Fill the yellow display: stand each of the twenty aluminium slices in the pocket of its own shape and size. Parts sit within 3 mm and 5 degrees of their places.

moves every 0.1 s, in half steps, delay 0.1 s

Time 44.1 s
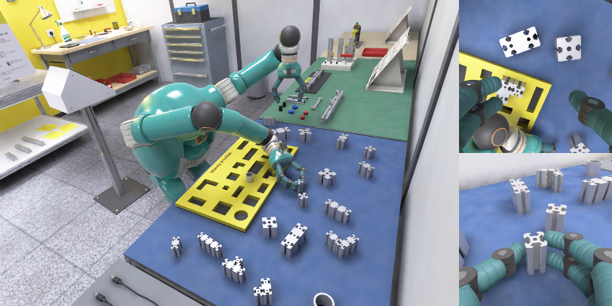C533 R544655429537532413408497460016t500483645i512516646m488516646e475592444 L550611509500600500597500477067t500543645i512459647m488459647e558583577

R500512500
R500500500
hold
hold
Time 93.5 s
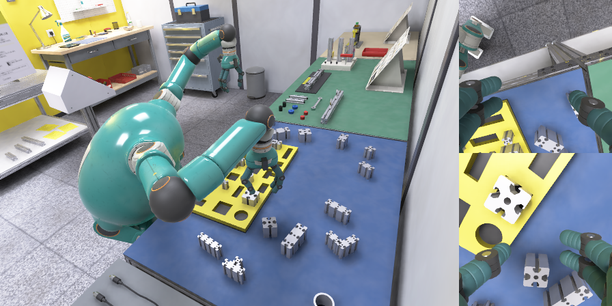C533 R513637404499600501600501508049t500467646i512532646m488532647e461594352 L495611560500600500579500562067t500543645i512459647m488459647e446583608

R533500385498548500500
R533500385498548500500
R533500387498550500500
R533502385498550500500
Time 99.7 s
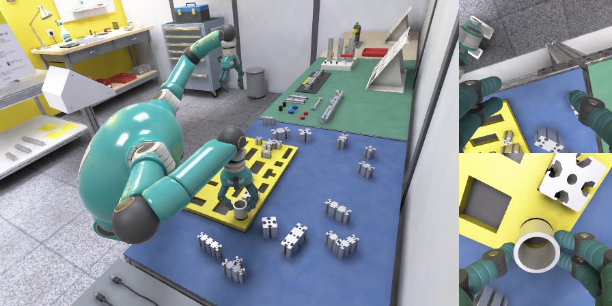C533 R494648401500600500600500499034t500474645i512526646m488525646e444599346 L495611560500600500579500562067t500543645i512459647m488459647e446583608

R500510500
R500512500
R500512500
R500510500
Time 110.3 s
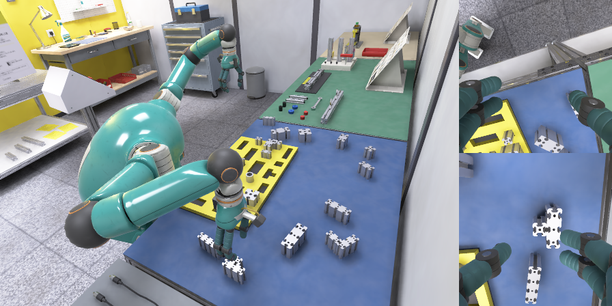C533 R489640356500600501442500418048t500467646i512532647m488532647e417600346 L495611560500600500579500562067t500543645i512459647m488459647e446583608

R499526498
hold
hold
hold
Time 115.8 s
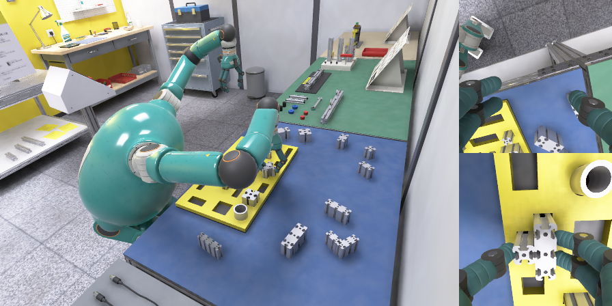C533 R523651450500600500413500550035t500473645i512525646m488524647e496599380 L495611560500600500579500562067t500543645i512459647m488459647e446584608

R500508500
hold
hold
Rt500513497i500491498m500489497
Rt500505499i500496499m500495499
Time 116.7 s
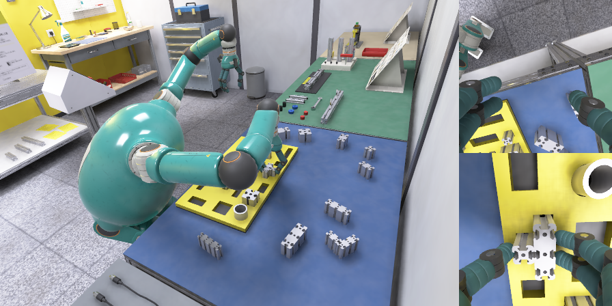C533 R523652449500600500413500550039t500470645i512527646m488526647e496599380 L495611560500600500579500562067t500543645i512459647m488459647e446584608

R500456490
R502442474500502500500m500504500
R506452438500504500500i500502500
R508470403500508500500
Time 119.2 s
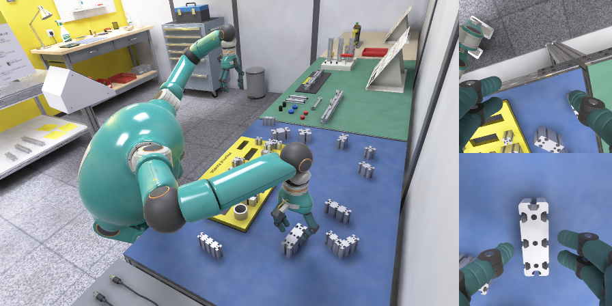C533 R530649374500600500426500567042t500471645i512529646m488529647e459598350 L495611560500600500579500562067t500543645i512459647m488459647e446583608

R498518500t500510498i500492499m500492499
Rt500499500i500499500m500499500
Rm500502501
hold
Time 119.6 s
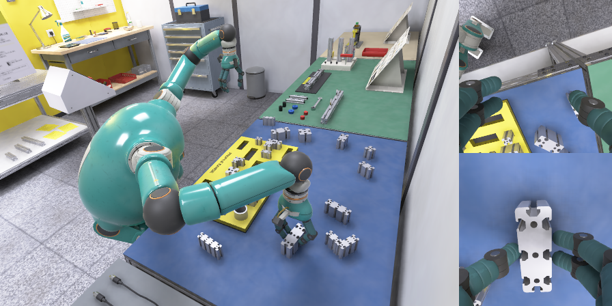C533 R530654374500600500426500568031t500476644i512525646m488524646e459599350 L495611560500600500579500562067t500543645i512459647m488459647e446583608

Rt500504500i500496500m500496500
Rt500510501i500490501
Rt500506501i500494501m500495500
Rt500505500i500499500m500495500
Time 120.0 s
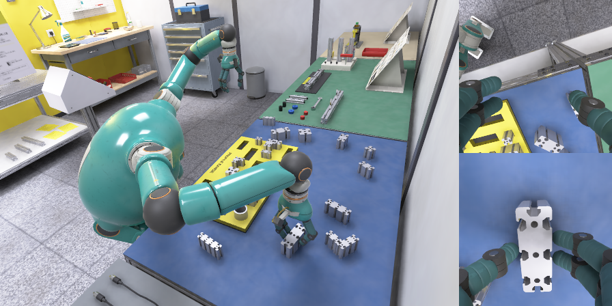C533 R530654374500600500426500568028t500478646i512522647m488523647e458599350 L495611560500600500579500562067t500543645i512459647m488459647e446583608

Rt500499499i500501499m500498500
R500502500t500508498i500493498m500496499
Rt500513495i500488497m500492497
Rt500518494i500485496m500489496
R500498500m500489496
R500484500
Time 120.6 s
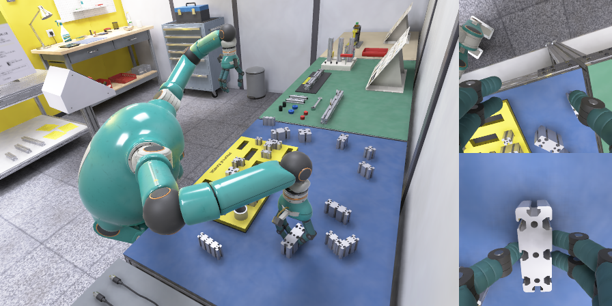C533 R530654374500600500426500568025t500479646i512521647m488521646e458599350 L495611560500600500579500562067t500543645i512459647m488459647e446583608

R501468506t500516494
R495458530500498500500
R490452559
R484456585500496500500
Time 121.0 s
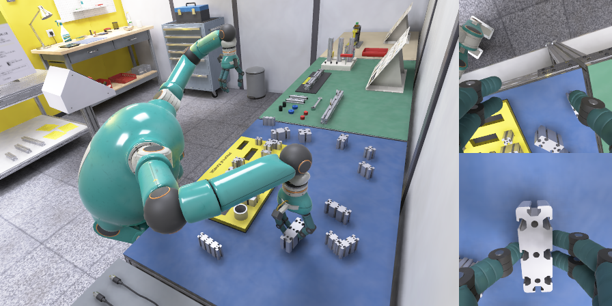C533 R529648376500600500426500567025t500480645i512521647m488521646e459598350 L495611560500600500579500562067t500543645i512459647m488459647e446583608

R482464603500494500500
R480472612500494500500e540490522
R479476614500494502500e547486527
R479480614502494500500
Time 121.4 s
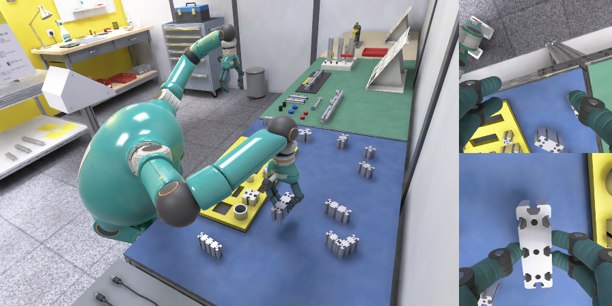C533 R524639400501600499423501564025t500480645i512521647m488521646e469596355 L495611560500600500579500562067t500543645i512459647m488459647e446584608

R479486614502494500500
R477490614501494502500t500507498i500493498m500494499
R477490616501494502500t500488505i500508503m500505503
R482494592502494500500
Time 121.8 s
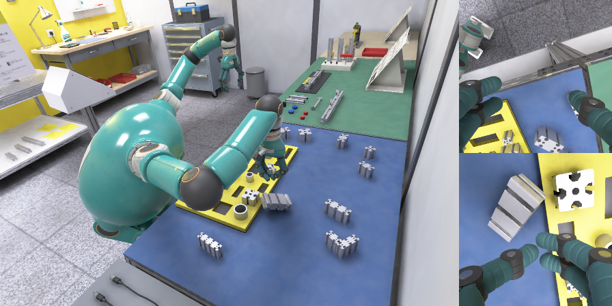C533 R519636425500600499420500560000t500495640i512508643m488511643e482594365 L495611560500600500579500562067t500543645i512459647m488459647e446584608

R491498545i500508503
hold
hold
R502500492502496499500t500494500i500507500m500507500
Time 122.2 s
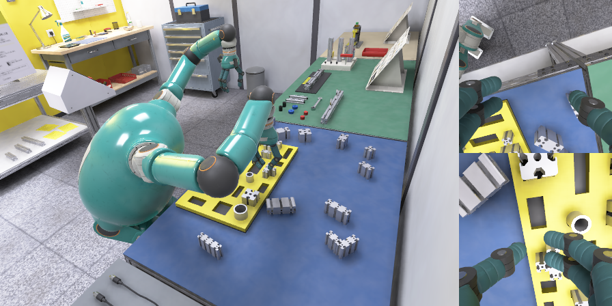C533 R517635434500600500419500559018t500482645i512517647m488517646e485594368 L495611560500600500579500562067t500543645i512459647m488459647e446584608

R505500481505490497500t500486500i500515500m500515500
R509502461512480495500t500478500i500522500m500522500
R511502443520472492500t500475500i500526500m500526500
R515502428525464491500t500473500i500527500m500527500
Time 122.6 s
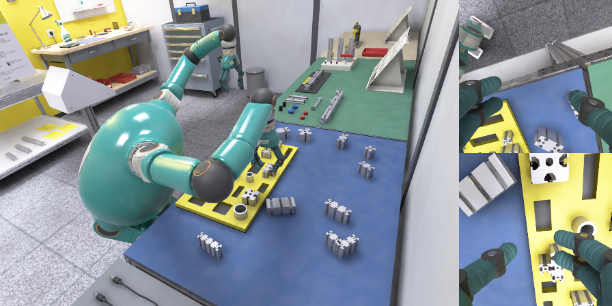C533 R519636430502600504415499552044t500469646i512530647m488530646e481595364 L495611560500600500579500562067t500543645i512459647m488459647e446584608

R519504418527458490500t500479500i500521500m500521500
R520504416527456488500
R519506418527458488500
R516516430523462489500
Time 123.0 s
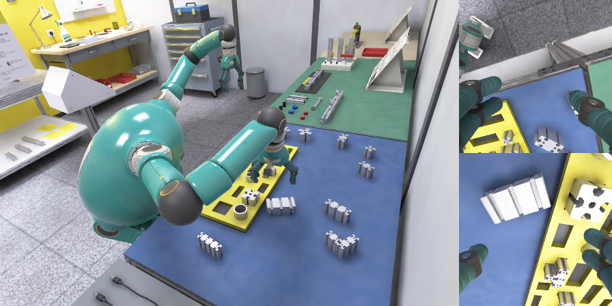C533 R523636414504597526403498525099t500441646i512557647m488557647e464597353 L495611560500600500579500562067t500543645i512459647m488459647e446584608

R514532448518470492500
R507546477509482496500
R502552499502494499500
R501542506
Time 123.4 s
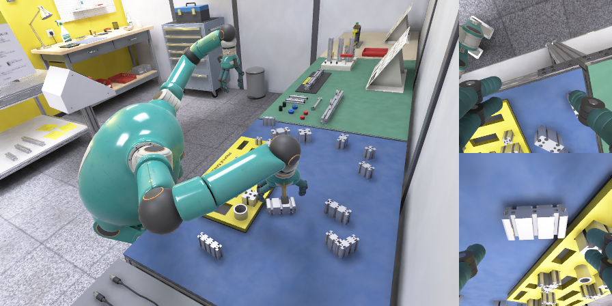C533 R526643403502592540400501503101t500440646i512558647m488558647e457598349 L495611560500600500579500562067t500543645i512459647m488459647e446584608

R499526506
R499512504
R500504500
hold
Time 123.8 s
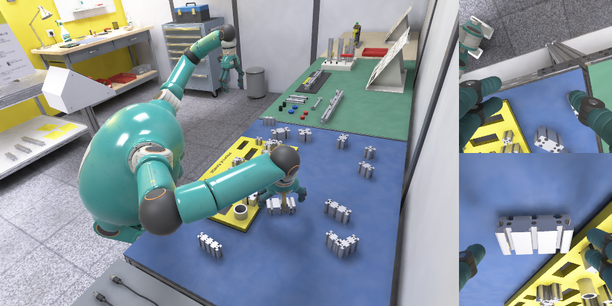C533 R526649404502592540400501503102t500440646i512558647m488558647e456598349 L495611560500600500579500562067t500543645i512459647m488459647e446584608

hold
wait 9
R501510506502500500500
R501520513503500503500
R501526515
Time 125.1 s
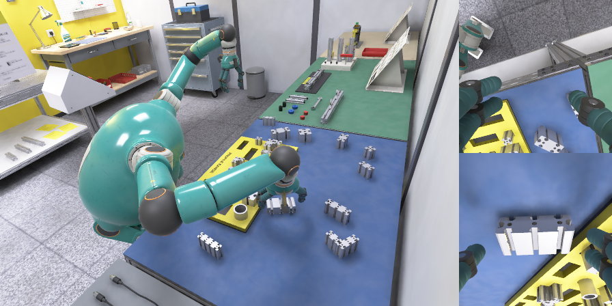C533 R526650405502591541400501503102t500440646i512558647m488558647e457599349 L495611560500600500579500562067t500543645i512459647m488459647e446584608

R501524513
R500522510
R501516506
R501508504
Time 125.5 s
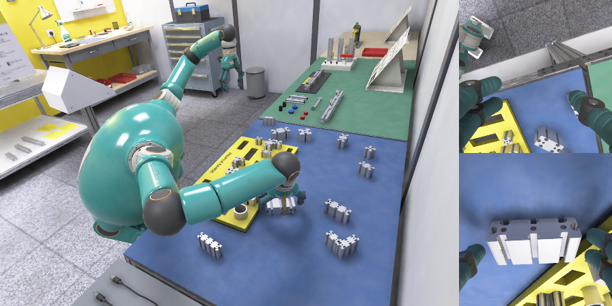C533 R526655407501591541400500503102t500440646i512558647m488558647e458600350 L495611560500600500579500562067t500543645i512459647m488459647e446584608

R500504502
hold
hold
Rt500510500i500493500m500491501
Rt500512500i500490500m500488501
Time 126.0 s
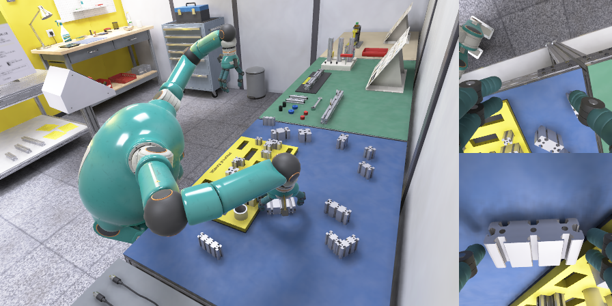C533 R526656408501591541400499503099t500442646i512557647m488559646e459600350 L495611560500600500579500562067t500543645i512459647m488459647e446584608

Ri500490499m500488500
Rt500501500i500501500m500498500
Rt500506501i500497501m500497501
Rt500513500i500491501m500492501
R500494500t500513500i500490501m500490501
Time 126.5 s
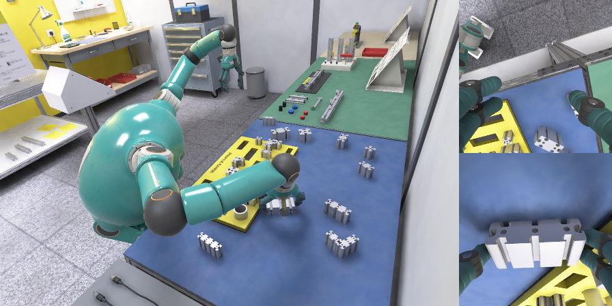C533 R526656408501591541400500503087t500449646i512552647m488552647e459600350 L495611560500600500579500562067t500543645i512459647m488459647e446584608

R500484500t500516499i500487500m500487500
R500464500
R500444500i500487500
R502438499501506506500
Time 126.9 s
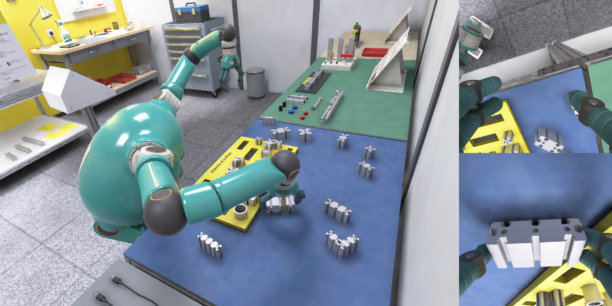C533 R526652408501591541400500503085t500450646i512552647m488552647e458599350 L495611560500600500579500562067t500543645i512459647m488459647e446584608

R504444499498514516500
R504462499498526526500
R505482495497538538500e537498517
R508496494496544544500e539502517
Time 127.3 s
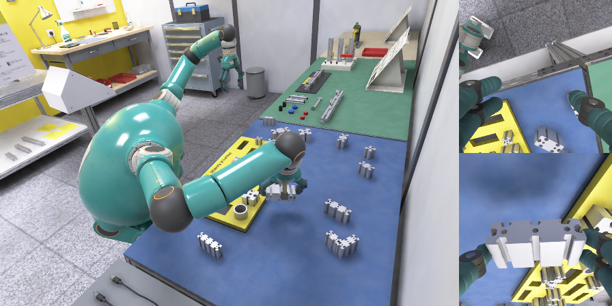C533 R526641408495591541402489514085t500450646i512552647m488551647e462599351 L495611560500600500579500562067t500543645i512459647m488459647e446584608

R507500496496544544500e541508518
R506504493495544546500
R506502493495544546500
R508502494495544546500
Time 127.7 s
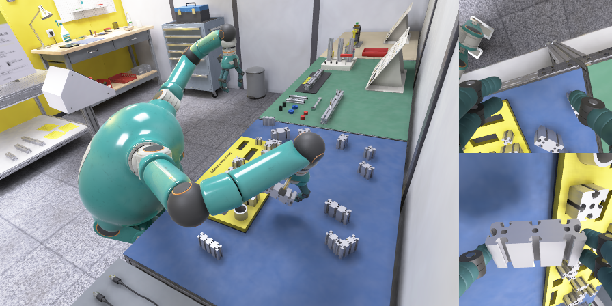C533 R527640406476587542424456548085t500450646i512551647m488551647e473601356 L495611560500600500579500562067t500543645i512459647m488459647e446583608

R506502493495546546500
R506504493495546546500
R506504491496544544500e518504512
R506502493496544544500e518500512
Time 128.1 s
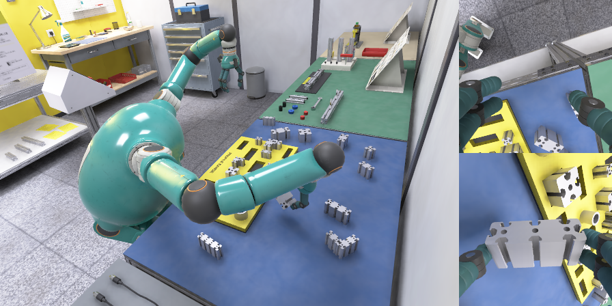C533 R528641405463578550464438570085t500449646i512551647m488551647e478603359 L495611560500600500579500562067t500543645i512459647m488459647e446583608

R506500493496544544500
R504502493495544546500
R504504491495546546500
R504502491496546544500
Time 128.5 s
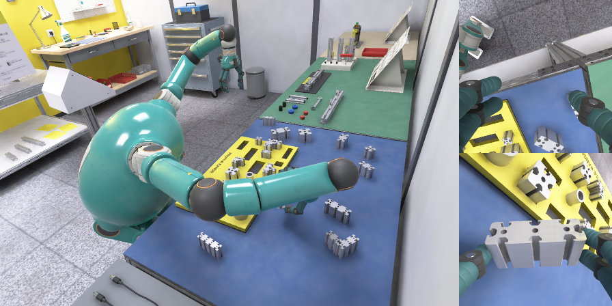C533 R529641403456566560510437577085t500449646i512551647m488551647e481604361 L495611560500600500579500562067t500543645i512459647m488459647e446583608

R504502493496544544500
R504502493496544544500
R504502493495546546500
R502502490495546546500
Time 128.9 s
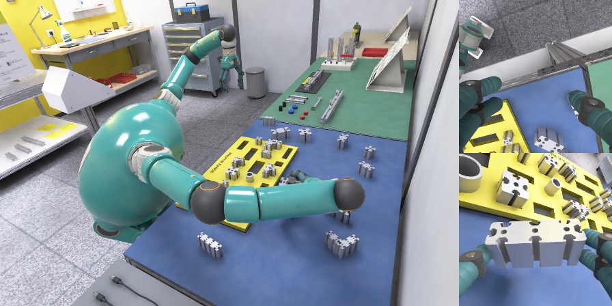C533 R530641402458556571549448570085t500449646i512551647m488551647e480606360 L495611560500600500579500562067t500543645i512459647m488459647e446583608

R502502490496544544500
R502500492496546544500
R502500492496546544500
R502508492497542540500
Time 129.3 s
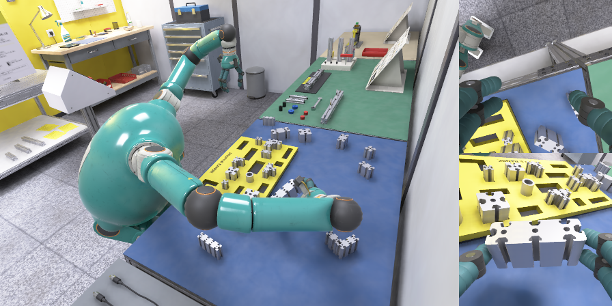C533 R531641400468545584587478544085t500449646i512551647m488551647e475606356 L495611560500600500579500562067t500543645i512459647m488459647e446583608

R501522494498536536500
R501540496498524524500
R500554498500512510500
R500556500
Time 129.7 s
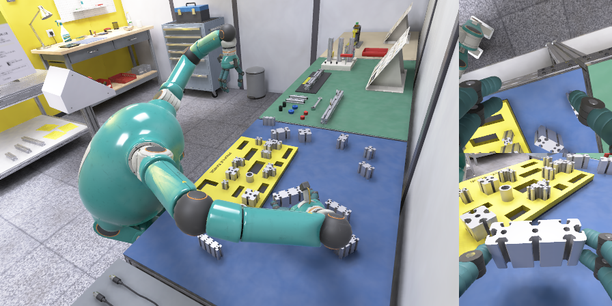C533 R532647399479540589597500524085t500449646i512551647m488551647e472608354 L495611560500600500579500562067t500543645i512459647m488459647e446583608

R498542500
R498524500498500500500
R500508500
hold
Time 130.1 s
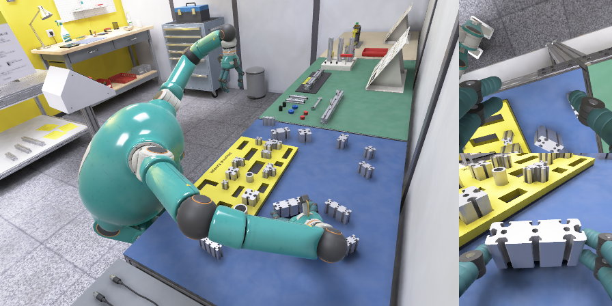C533 R532655399479541589597500523085t500449646i512551647m488551647e473609355 L495611560500600500579500562067t500543645i512459647m488459647e446583608

hold
hold
R500504500
R500508500
R500512500
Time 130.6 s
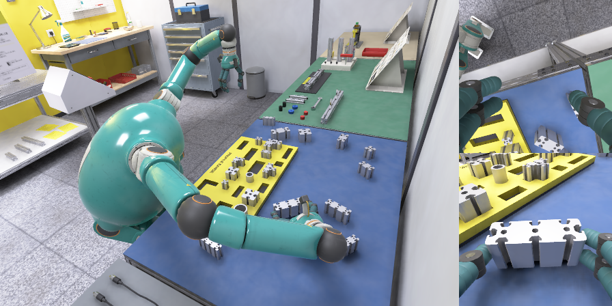C533 R532656399479541589597500523085t500449646i512551647m488551647e473610355 L495611560500600500579500562067t500543645i512459647m488459647e446583608

R500512500
R500500500
R500498500
hold
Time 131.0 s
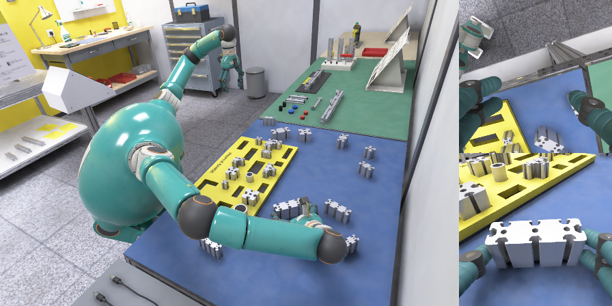C533 R532656399479541589597500523085t500449646i512551647m488551647e473610355 L495611560500600500579500562067t500543645i512459647m488459647e446583608

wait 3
Rt500513500i500490500m500490500
R500498500t500505500i500496500m500496500
R500498498t500499500i500501500m500501500
R501496494t500498500i500502500m500502500
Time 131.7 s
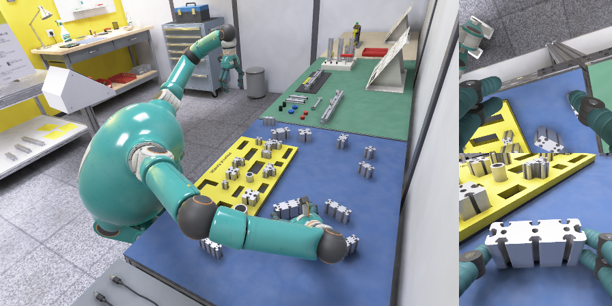C533 R532656399479541589597500523086t500449646i512552647m488552647e473610355 L495611560500600500579500562067t500543645i512459647m488459647e446583608

R502486490t500497500i500503500m500503500
R503472486t500496500i500504500m500504500
R502458490496500499500t500493500i500505500m500505500
R500452498490500498500
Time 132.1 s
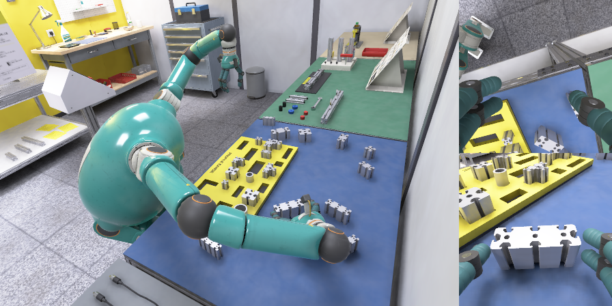C533 R532652397479541589597500523094t500445646i512556647m488556647e473609355 L495611560500600500579500562067t500543645i512459647m488459647e446583608

R499462506471500493500
R500478510455500489500
R500488508463500491500
R501494506477500495500
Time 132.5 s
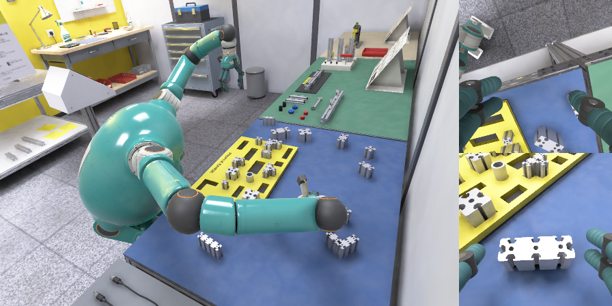C533 R532645398482563575597500523101t500440646i512558647m488558647e468603353 L495611560500600500579500562067t500543645i512459647m488459647e446583608

R499498504484500496500e497478503
R499498504486500497500e496466507
R499498506488500497500e498468508
R499498506488500497500e500464510
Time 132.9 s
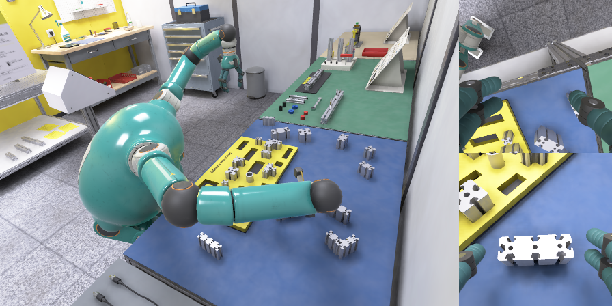C533 R532645399484572568597500523101t500440646i512558647m488558647e467597354 L495611560500600500579500562067t500543645i512459647m488459647e446584608

R499498504486498499500e499464512
R499496504486498497500e499464512
R500500502484500496500e499464512
R502498500488500497500
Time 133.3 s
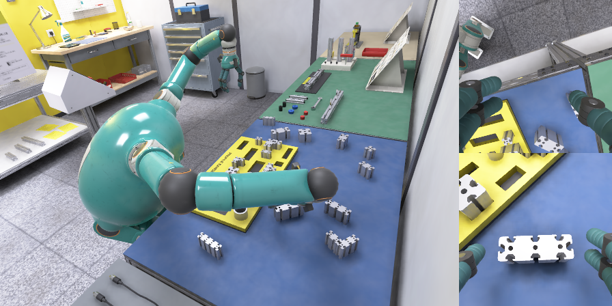C533 R532645400485578561597500523101t500440646i512558647m488558647e467591356 L495611560500600500579500562067t500543645i512459647m488459647e446583608

R502500500494500499500
hold
R500500500
hold
hold
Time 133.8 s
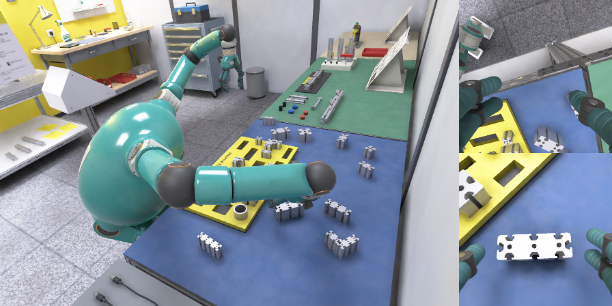C533 R532645400486580558597500523101t500440646i512558647m488558647e467588357 L495611560500600500579500562067t500543645i512459647m488459647e446583608

R500500500499494498500t500507500i500495500m500494500
R500500500497486495500t500513500i500490500m500489500
R500498502494478492500i500490500m500489500
R499496504493470488500i500489500m500489500e513500507
